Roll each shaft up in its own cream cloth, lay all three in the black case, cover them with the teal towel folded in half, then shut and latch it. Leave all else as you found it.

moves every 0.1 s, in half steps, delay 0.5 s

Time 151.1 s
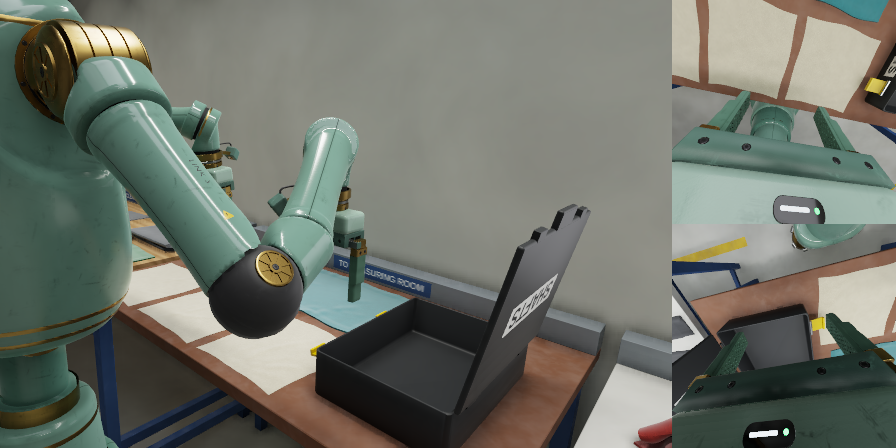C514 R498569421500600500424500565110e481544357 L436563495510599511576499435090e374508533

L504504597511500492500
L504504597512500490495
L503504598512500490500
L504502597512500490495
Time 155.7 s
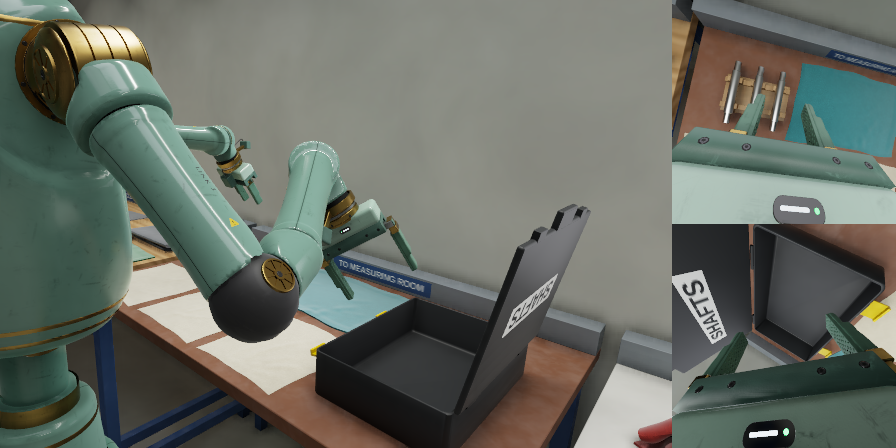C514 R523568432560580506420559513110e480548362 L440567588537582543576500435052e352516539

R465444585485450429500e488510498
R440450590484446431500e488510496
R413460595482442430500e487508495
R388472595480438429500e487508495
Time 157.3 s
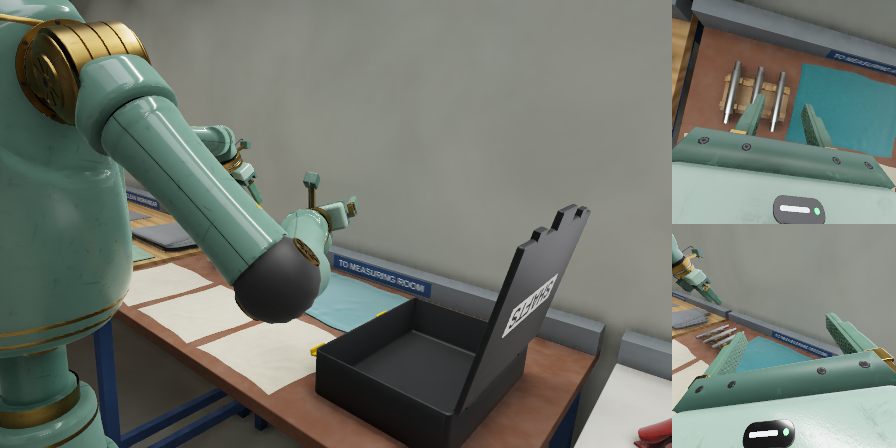C514 R497552491511501599590458490110e486542365 L440567588537582543576500435052e352516538

R429532423501412411500e527456521
R455534418501414415500e526456520
R480536417502418422500e522458518
R502534418500420426500e519458515
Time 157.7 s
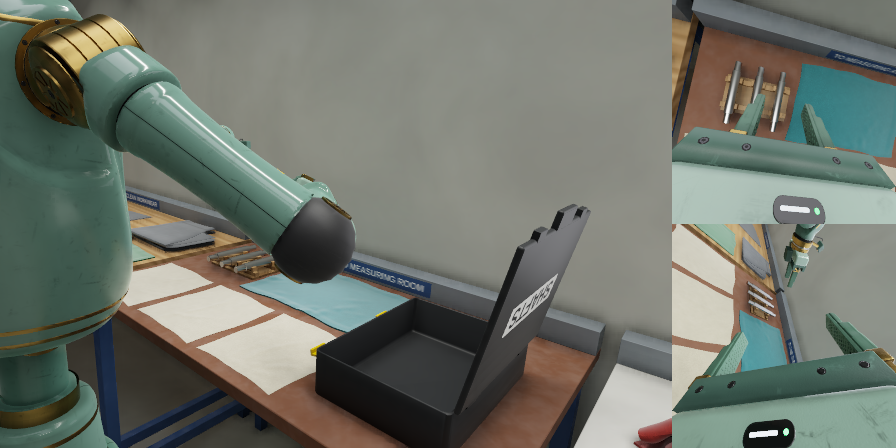C514 R470552491462524589524409535110e495533370 L440567588537582543576500435052e352516538

R521530421499424432500e516460513
R531524426496428437500e515462510
R541516433494434445500e512466508
R548510442493438449500e511466510
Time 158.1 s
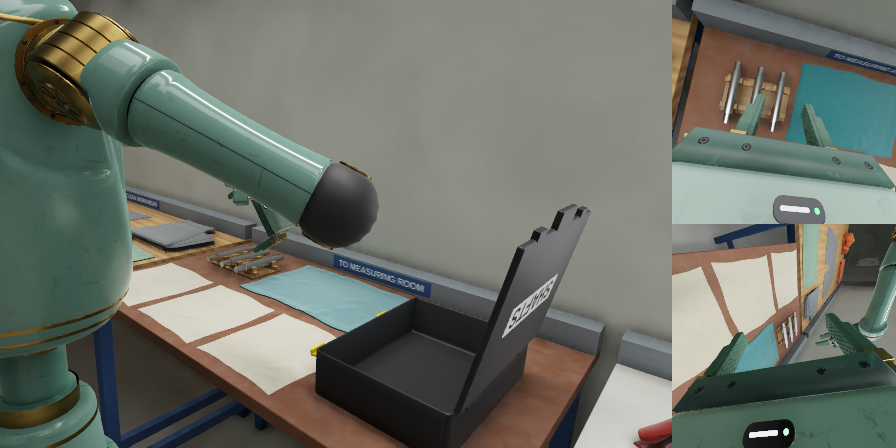C514 R454559476442557558444420523110e500524373 L440567588537582543576500435052e352516538

R550504447493442453500e508470506
R548500455492450460500e507474504
R545496460492456464500e505478503
R542494467491462469500e505478503
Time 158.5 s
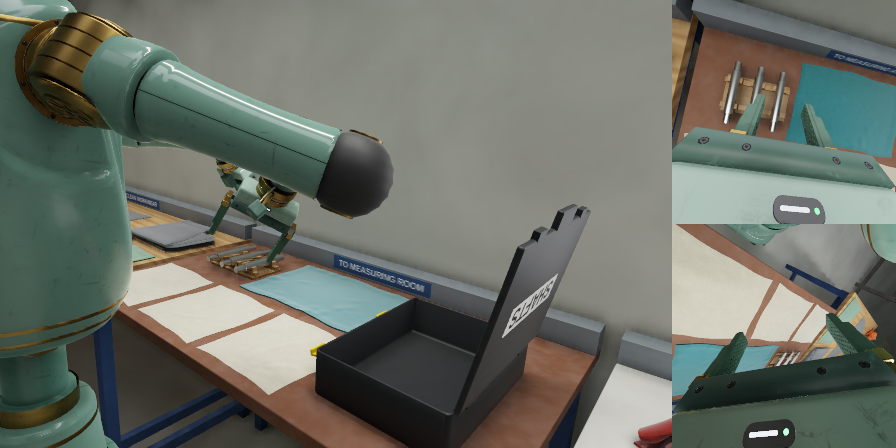C514 R457565460455585528411459481110e504515375 L440567588537582543576500435052e352516539

R535492475492468476500
R530492482494476481500
R523494487494482486500
R514494491497488489500
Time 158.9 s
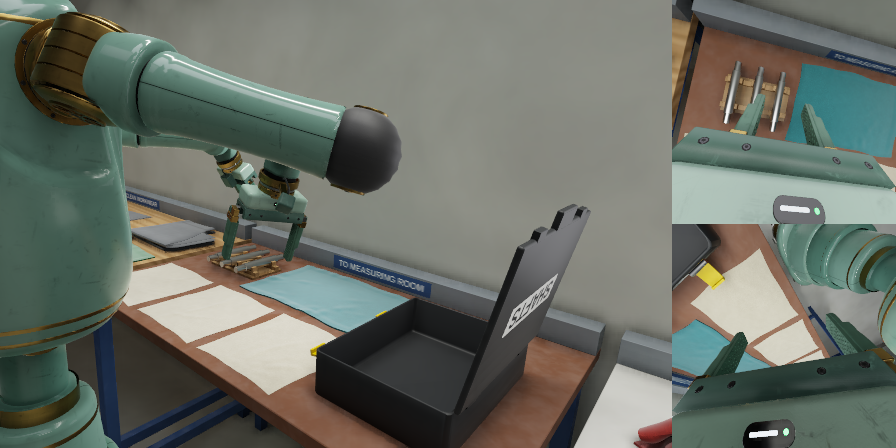C514 R468567449478597510417487445110e506509376 L440567588537582543576500435052e352516538

R506496497
hold
hold
hold
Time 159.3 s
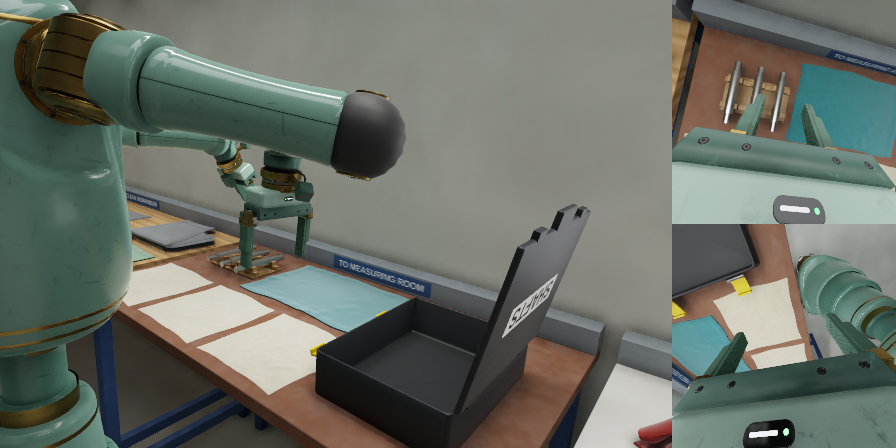C514 R475565443495600502431498427110e506506376 L440567588537582543576500435052e352516538

R498502499 L500502500
R498512499e502508501 L500512500e498522499
R498524499e504522502 L499526497e499546497
R500538500e504538502 L499540497e499562497
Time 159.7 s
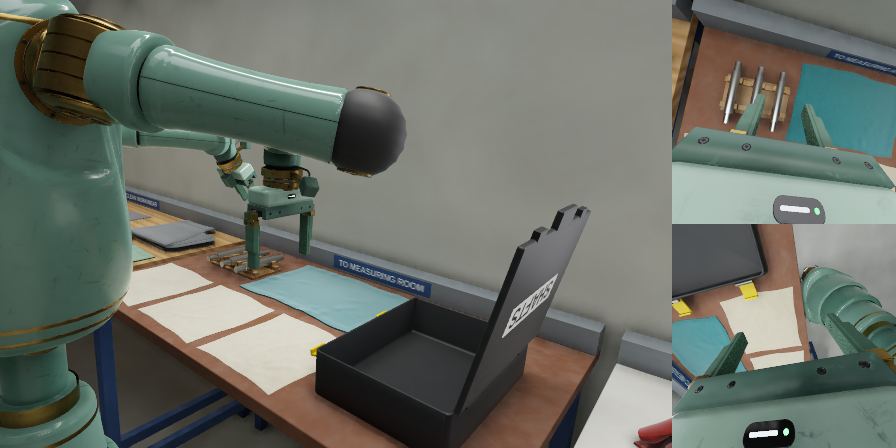C514 R478565442500600500435500424110e506505376 L440567588537582543576500435052e352516538

R502546501e504546502 L502546501e502566496
R501554498e504552502 L500556500e502570496
R499550497e504550502 L500552500e501564498
R498546499e504546505 L500546500e500558500
R500542500e504544505 L500542500e499554502
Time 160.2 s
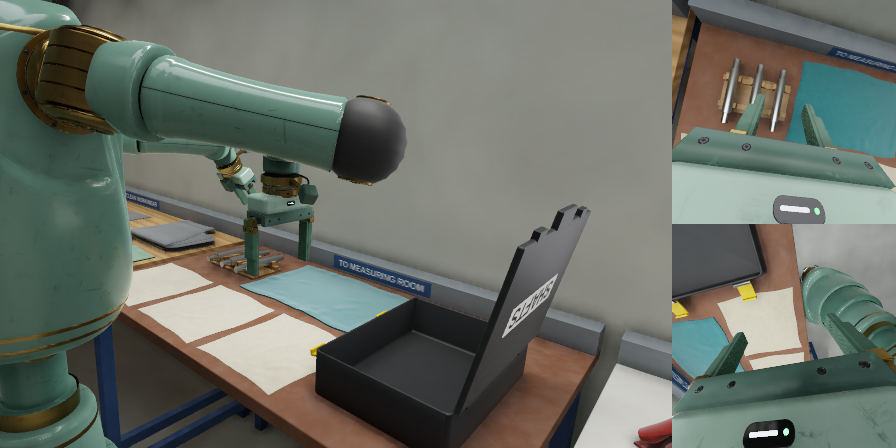C514 R477568442500600500435500424110e507507376 L440571587537582543576500435052e352520538

R500542500499500502500e504544505 L498542499e499554502
R498538499e505542503 L498538499e499552502
R498538499e505540503 L501538498e501550503
R500538500e505540503 L500538500e501552503
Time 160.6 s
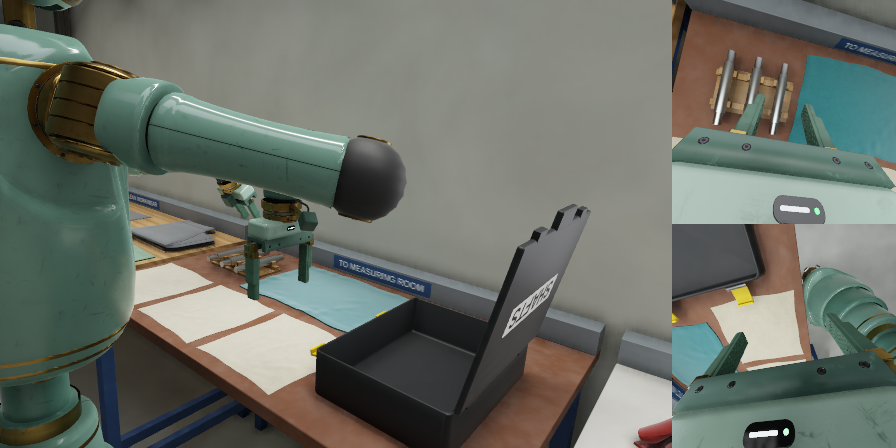C514 R478579442500600500435500424110e507518377 L440583588537582543576500435052e352534538

R500540500e505542503 L500540500e501554503
R500540500e505542503 L500538500e501554503
R500538500e505542503 L498538499e501554503
R499536497e505542503 L499536497e501554503
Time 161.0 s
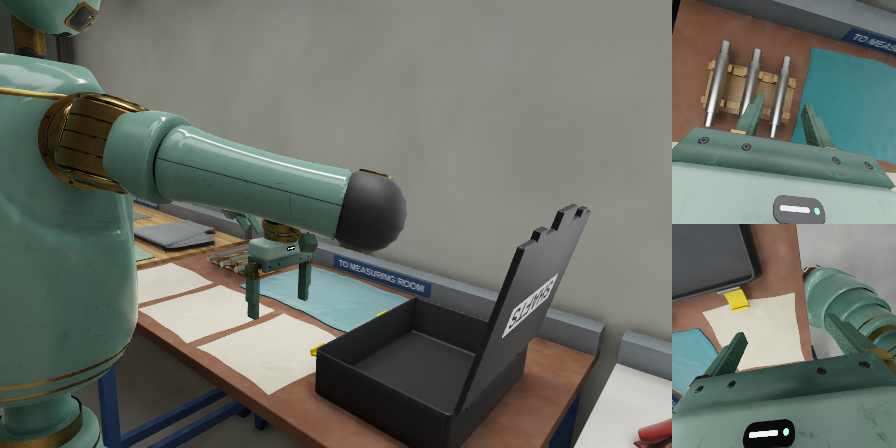C514 R477588442499600500435499424110e508527377 L440591588537582543576500435052e352546538

R499530497501500498500e507538504 L500528500e501554503
R498518499e507528504 L501516498e501546503
Le503526499
L500498500
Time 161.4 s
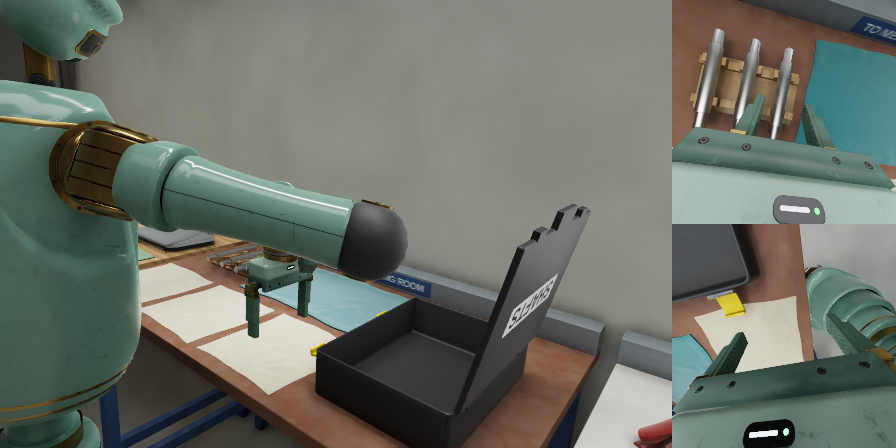C514 R478597442499600500435499424110e509536378 L440600588537582543576500435052e352557538

hold
hold
hold
L501506503500500500497
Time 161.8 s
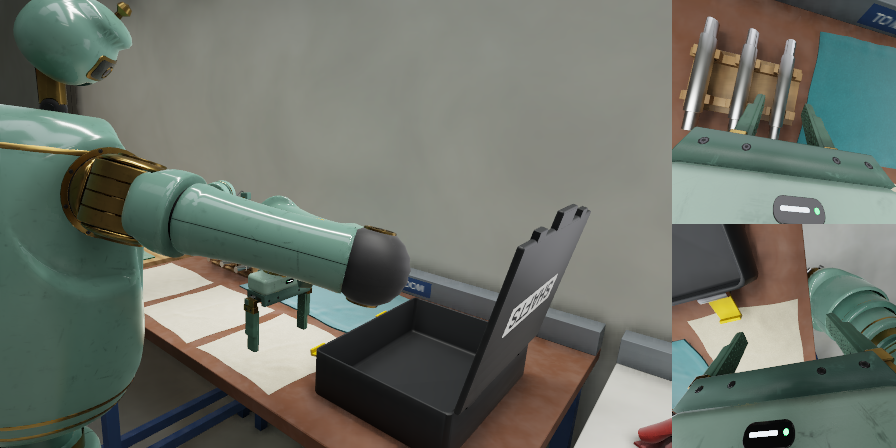C514 R478602442500600500435500424110e511543378 L440605588537582544576500435052e352568539

L502512505500500500496
L506520510
L511528514
L514534516
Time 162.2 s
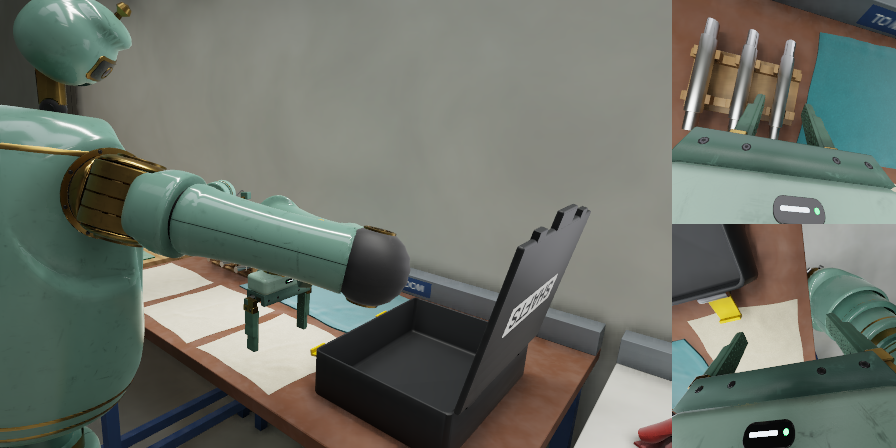C514 R477602442500600500435500424110e511543378 L440605588537582544576500435052e352569539

L514538516501500498497
L511536514
L508530511502500501496
L505524507
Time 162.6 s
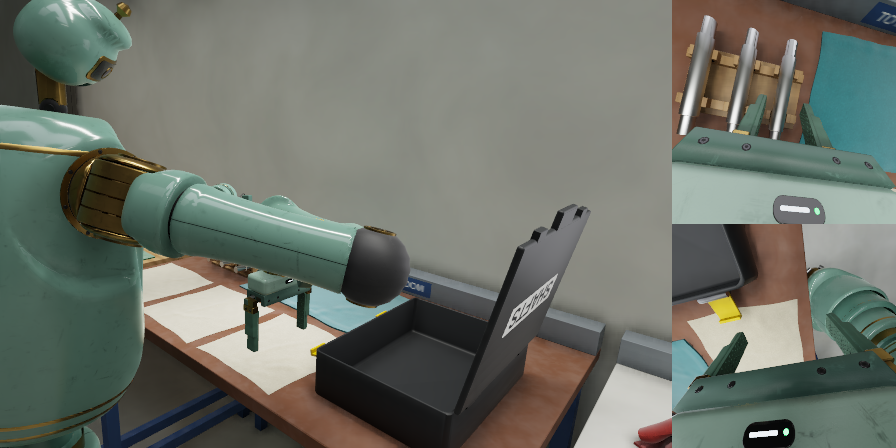C514 R477602442500600500435500424110e511543378 L441608589537582543576500435048e354569538

L504516505501500498492
L502510501
L500506500
hold
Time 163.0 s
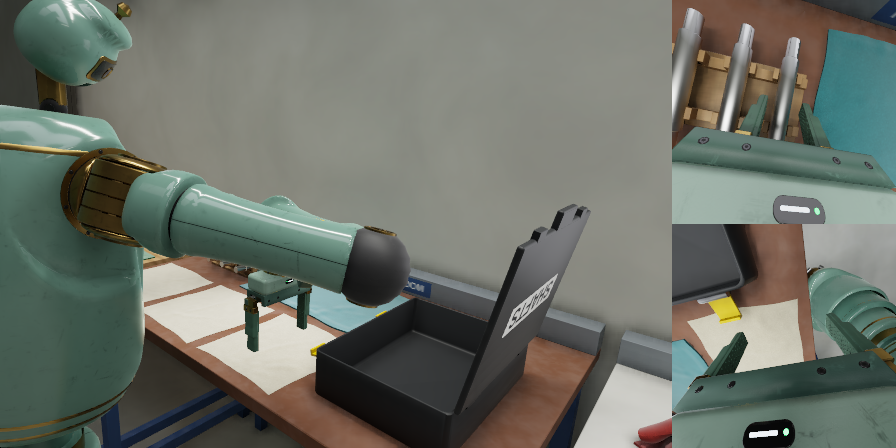C514 R477602442500600500435500424110e511543378 L444616593537582544576500435041e358570537

hold
L500500500500500500486
hold
hold
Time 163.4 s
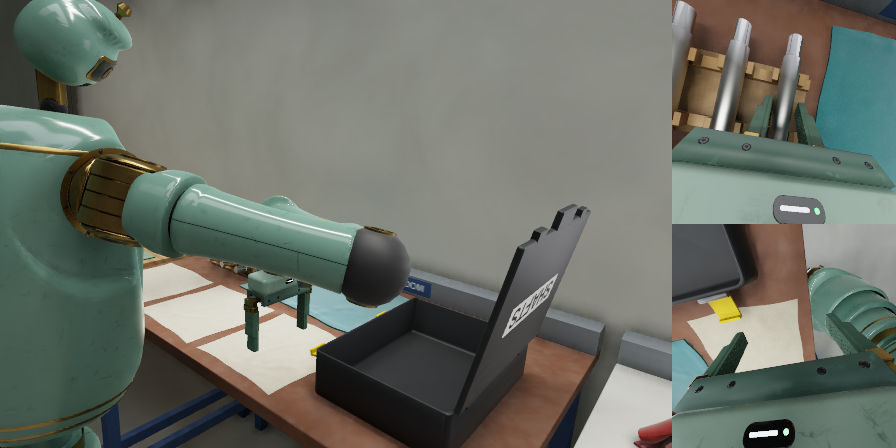C514 R477602442500600500435500424110e511543378 L445619594537582544576500435033e360571536

hold
L500500500500500500492
hold
hold
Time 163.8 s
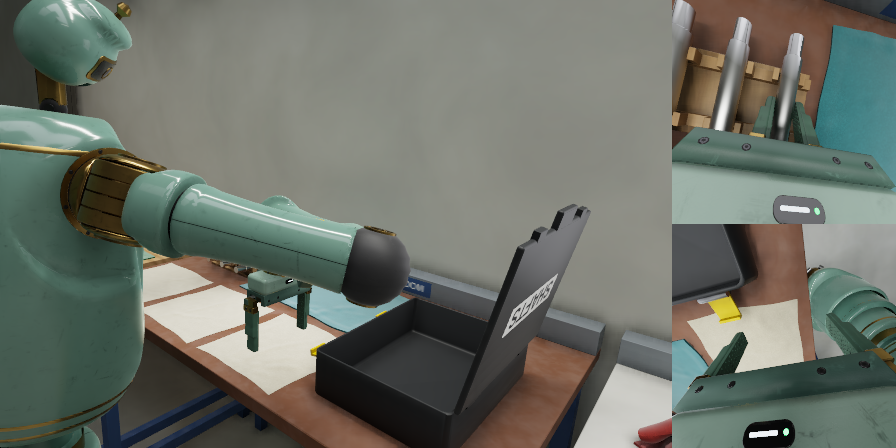C514 R477602442500600500435500424110e511543378 L445619594538582544576500435026e360571536

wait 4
L500496500
L498490499
L499482497
L499470497500500500500
L500464491500502500500
L498458481502506501500
L500460469502510501500
L502466456501516498500
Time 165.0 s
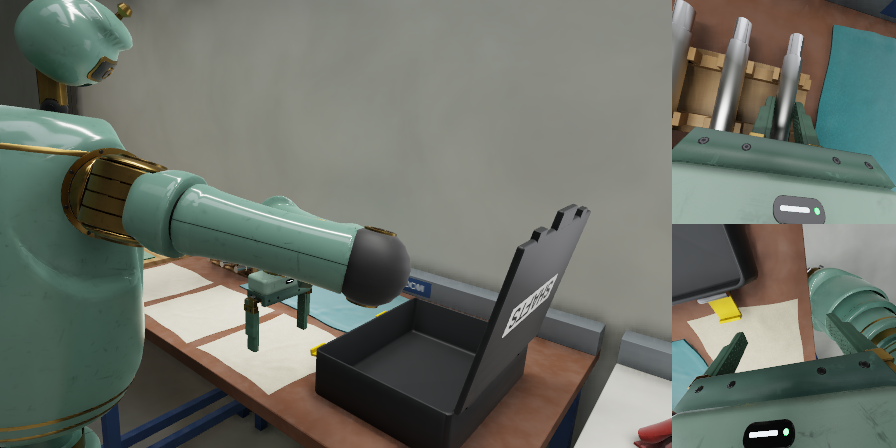C514 R477602443500600500435500424110e511544378 L445619594537582544576500435026e360571536

L506474440499522497500
L510482429500526500500
L515488418500530500500
L518494413500532500500
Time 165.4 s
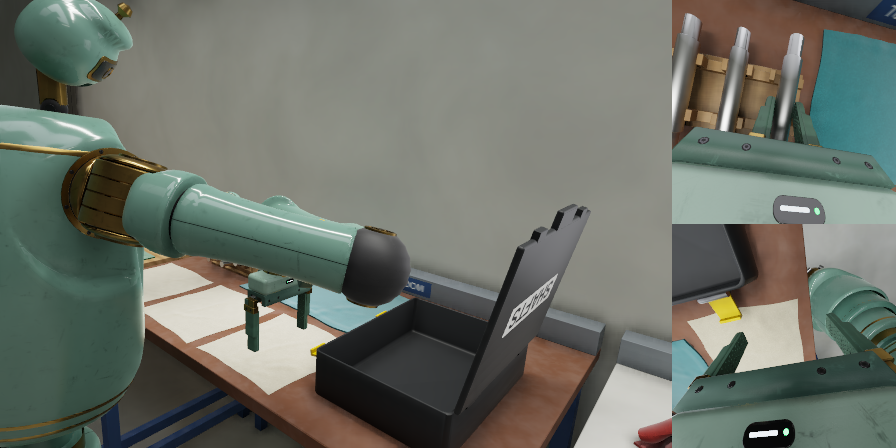C514 R477602442500600500435500424110e511543378 L445612591538582543574501433026e359570537

L518498408500534500500
L520502405500536500500
L520502405499538497500
L522502405499538497500
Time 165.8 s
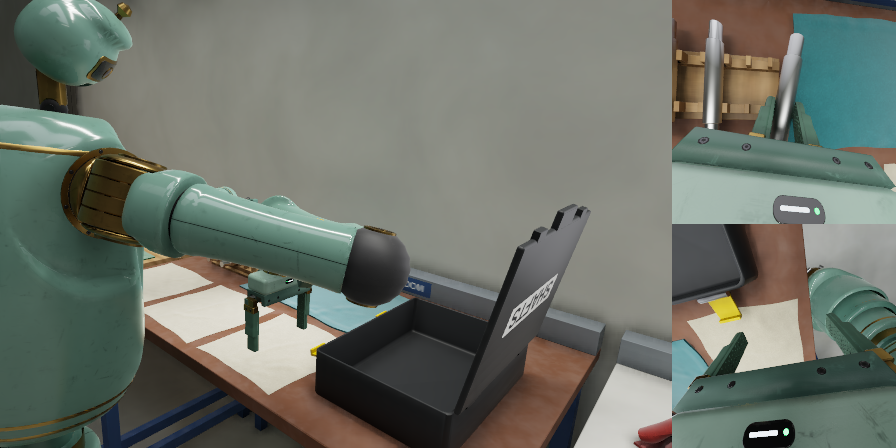C514 R477602442500600500435500424110e511543378 L447608578544582536562501422026e354571537

L521502403500538500500
L520502405500536500500
L519502406500536500500
L518502404498536499500
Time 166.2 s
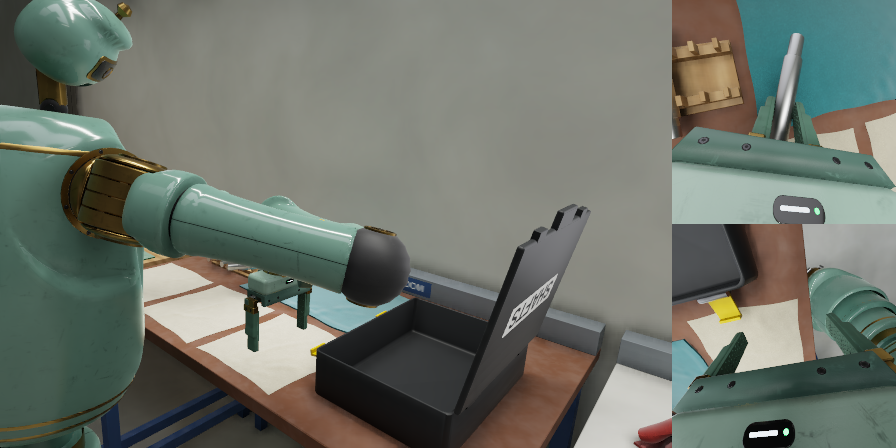C514 R477602442500600500435500424110e511543378 L451609560551582524541501409026e351574536

L517500405498536499500
L517500405499536497500
L516502407501536498500
L516502404500536500500
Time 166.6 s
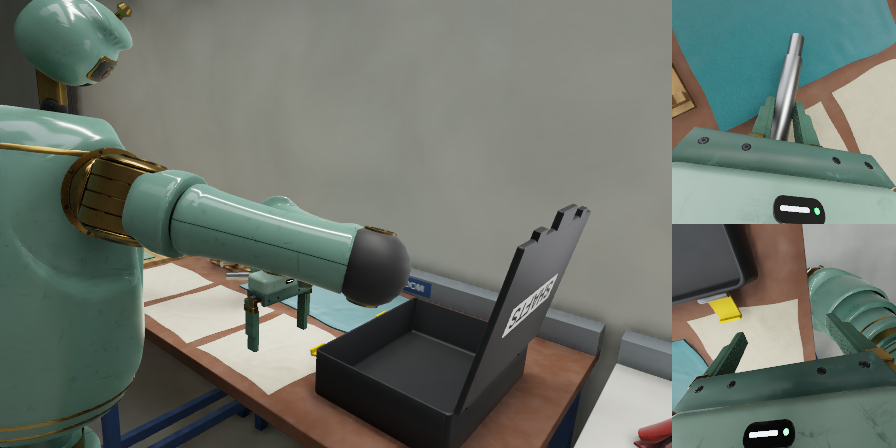C514 R477602442500600500435500424110e511543378 L455611540556582509515500401026e352576534

L516500407500534500500
L516500409498534499500
L515500411498536499500
L514502408498536499500
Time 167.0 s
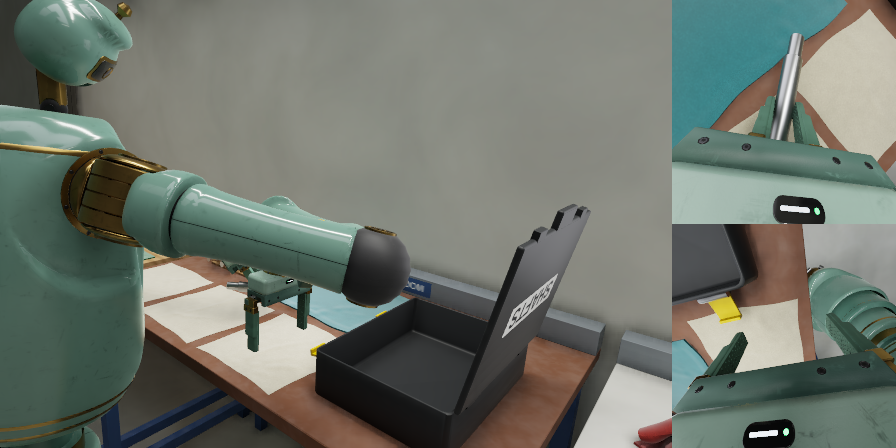C514 R477602442500600500435500424110e511543378 L459612520557582493488500401026e356578532

L515502411500534500500
L514504413500532500500
L511506427499526497500
L511510440499520497500
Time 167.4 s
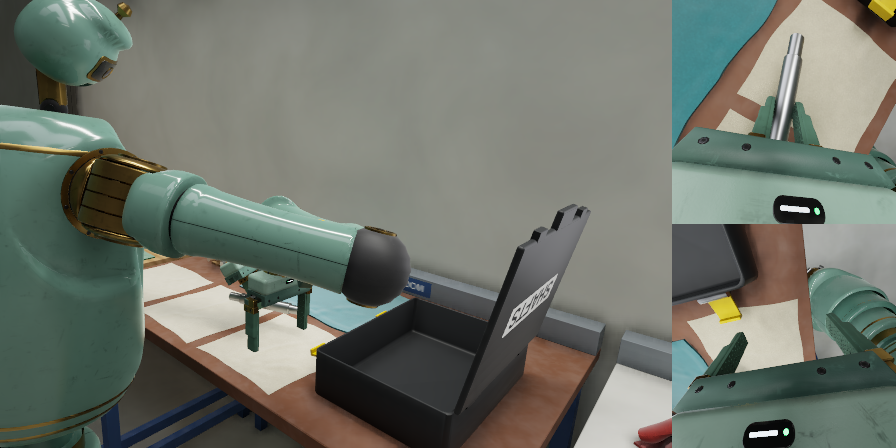C514 R477602442500600500435500424110e511543378 L463613500553582479463500407026e363580528

L510516458500512500500
L510518472500506500500
L508520484
L506516488
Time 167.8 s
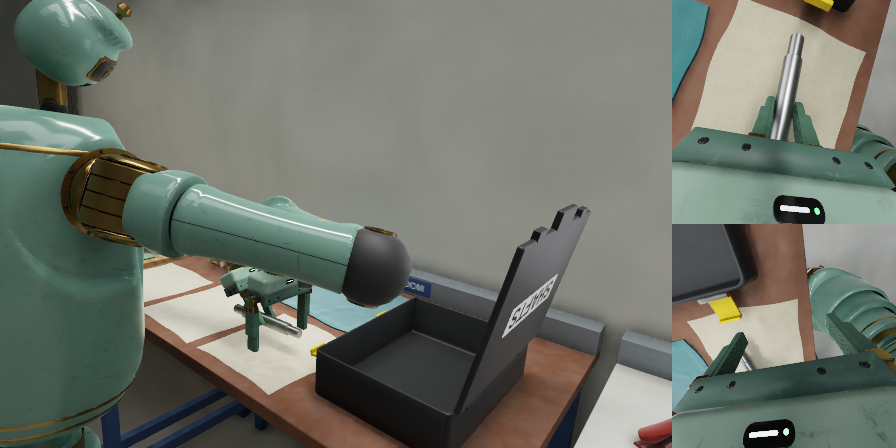C514 R478602442500600500435500424110e511543378 L466615482546583467442500419026e372581524

L504510493
L501504494
hold
hold
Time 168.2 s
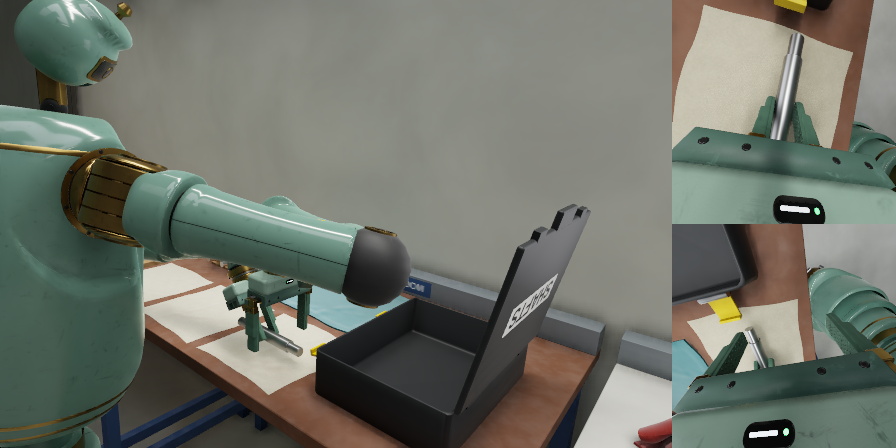C514 R478602442500600500435500424110e511543378 L469619474543582463435500424026e377583519

hold
L500496500
hold
hold
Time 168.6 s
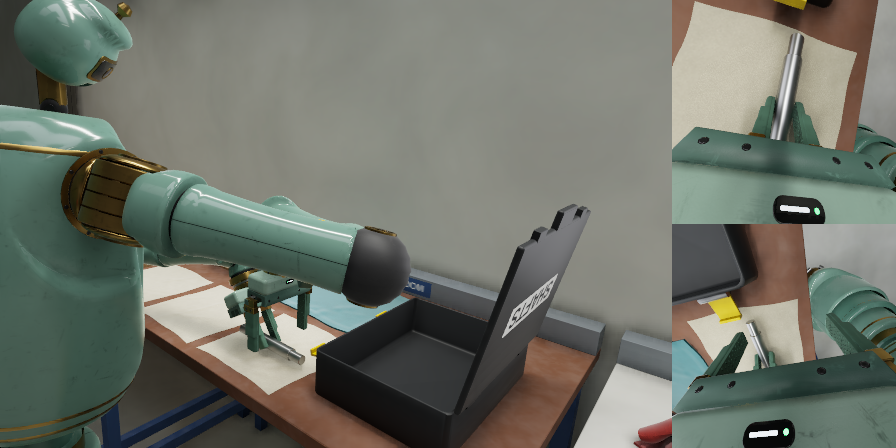C514 R478602442500600500435500424110e511543378 L470622472543582463435500424026e378584516

L497498501
L497500501
L498502499
L498502499
L498502499
L497502501
L498502499
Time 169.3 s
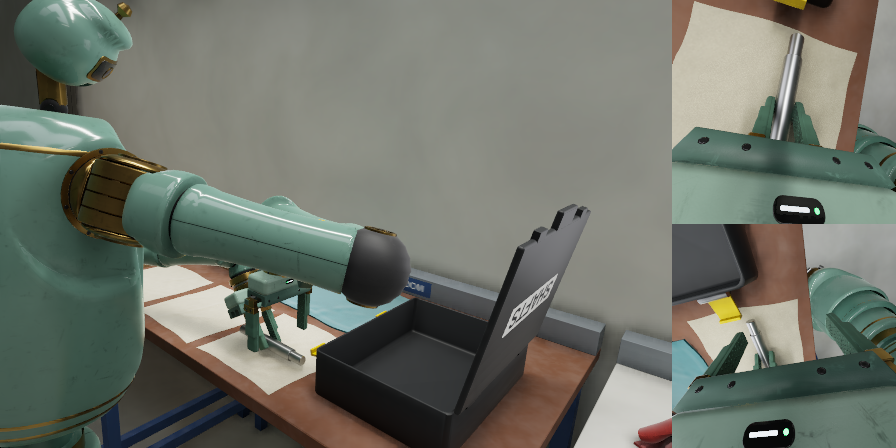C514 R477602442500600500435500424110e511543378 L470622472543582463435500424026e378584516

L498496499
hold
hold
hold
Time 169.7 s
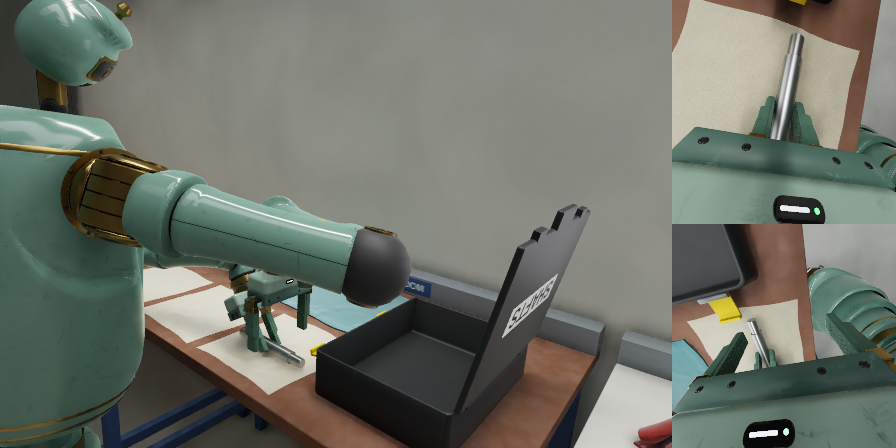C514 R477602442500600500435500424110e511543378 L470624472543582463435500424026e378585516

hold
hold
L499496502
hold
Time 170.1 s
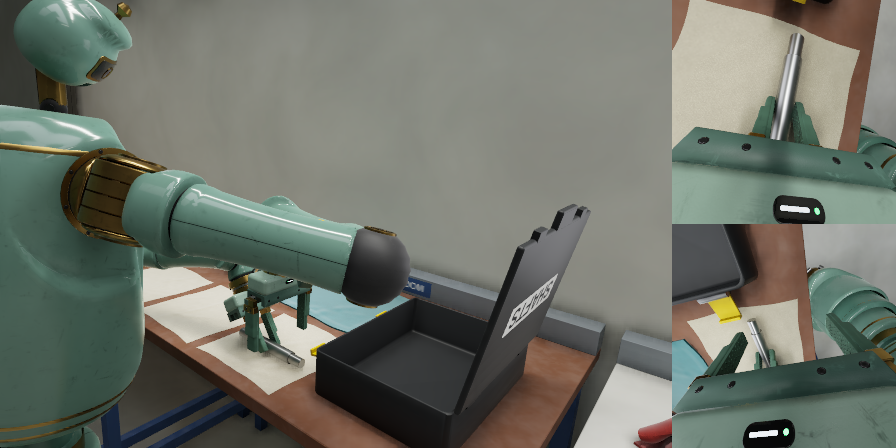C514 R477602442500600500435500424110e511544378 L470624472544582463435500424026e377585516

hold
L498498499
L498498499499502497507
hold
L500500500500500500510
L500500500502500501506
L498502499
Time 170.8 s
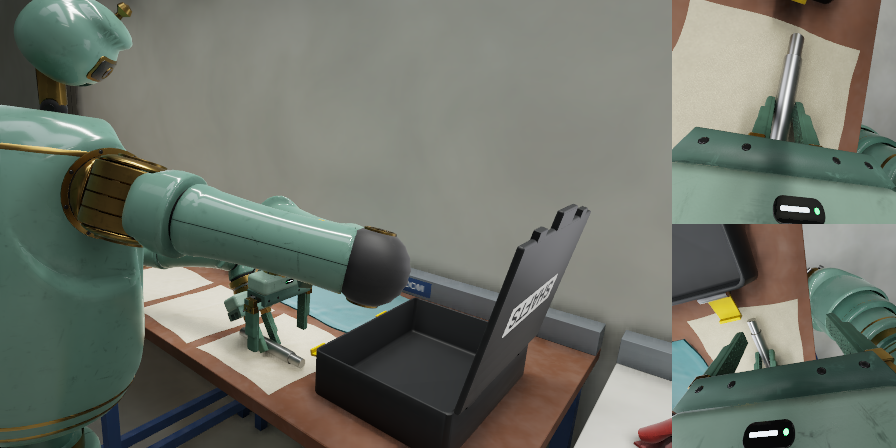C514 R477602442500600500435500424110e511544378 L470624472543582463435500424026e377585516

L498500499500500500500
L498500499500500500507
L500498500
L500496500
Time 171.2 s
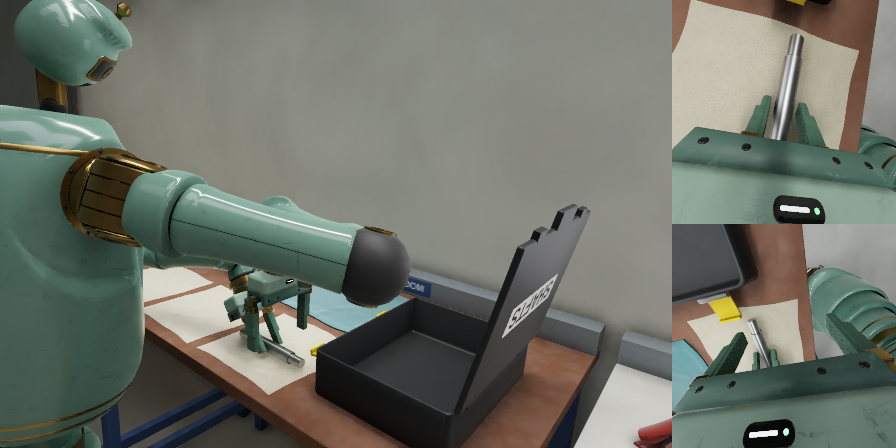C514 R477602442500600500435500424110e511543378 L470624472544582462435500424036e377585516

L497486501
L496478503
L496472503
L496470503
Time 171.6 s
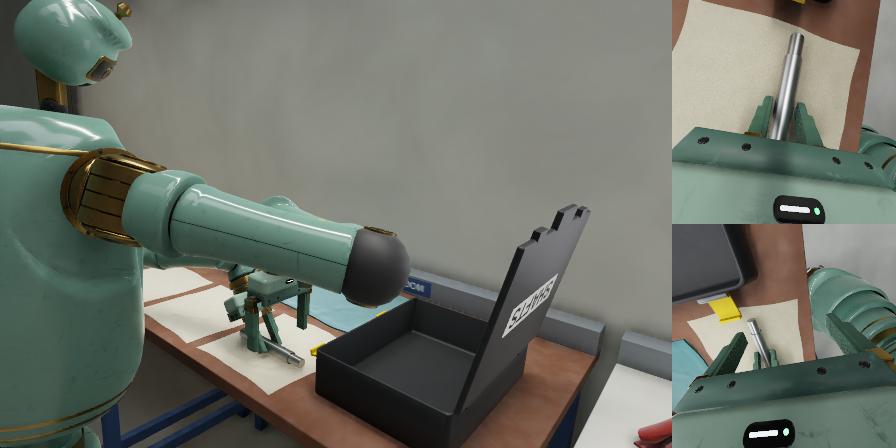C514 R477602442500600500435500424110e511544378 L470624472544582463435500424039e377585516

L496476503
L497482501
hold
L500496500
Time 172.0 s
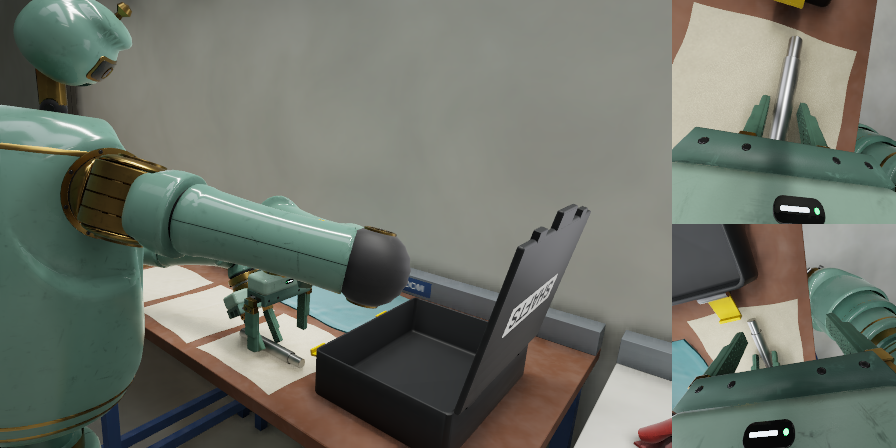C514 R477602442500600500435500424110e511544378 L470622472544582463435501424039e377584517

hold
hold
hold
hold
